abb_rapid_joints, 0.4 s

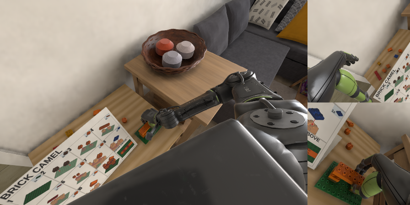R joints 48 49 -102 123 2 -58 79, 332 -118 779, 1 2 -100, 92 39 1, 26, tips 15 25 124, 23 66 126, 6 66 126, -10 42 56, -22 42 51. L joints 60 115 -17 139 111 -78 38, 266 333 1215, 0 0 -100, -100 0 0, 96, tips 15 12 123, 21 -106 124, 4 -106 125, -13 -107 122, -28 -104 102. Torso joints 469. Base. Head -26 58. Camera 82 -29 1424, 48 -23 -85, -44 -90 0
T_ROB_R: MoveAbsJ [48.2,49.5,-101.7,123.0,2.4,-58.1,78.9], vmax, fine, tool0;
T_ROB_R: g_MoveTo 25.6;
T_ROB_R: Set_thumb [14.9,25.2,124.2];
T_ROB_R: Set_index [23.4,65.8,125.7];
T_ROB_R: Set_middle [5.8,65.7,125.5];
T_ROB_R: Set_ring [-10.1,42.2,55.9];
T_ROB_R: Set_little [-21.9,41.6,50.9];
T_ROB_L: MoveAbsJ [59.7,115.0,-16.6,138.5,111.4,-78.1,37.8], vmax, fine, tool0;
T_ROB_L: g_MoveTo 96.0;
T_ROB_L: Set_thumb [15.0,12.0,123.1];
T_ROB_L: Set_index [21.1,-105.7,124.2];
T_ROB_L: Set_middle [4.0,-106.2,125.3];
T_ROB_L: Set_ring [-12.6,-106.9,121.5];
T_ROB_L: Set_little [-28.2,-104.4,102.2];
Set_torso [469.3];
Set_base [0.0,0.0,0.0];
Set_head [-25.9,57.8];

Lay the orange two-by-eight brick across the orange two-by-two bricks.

T_ROB_R: MoveAbsJ [47.9,49.3,-101.9,122.3,2.0,-57.4,78.7], vmax, fine, tool0;
T_ROB_R: g_MoveTo 11.1;
T_ROB_R: Set_thumb [17.8,54.8,113.4];
T_ROB_R: Set_index [21.4,49.6,120.6];
T_ROB_R: Set_middle [5.3,50.7,119.5];
T_ROB_R: Set_ring [-10.6,41.7,56.5];
T_ROB_R: Set_little [-21.2,40.8,51.5];
Set_base [-0.2,0.0,0.0];
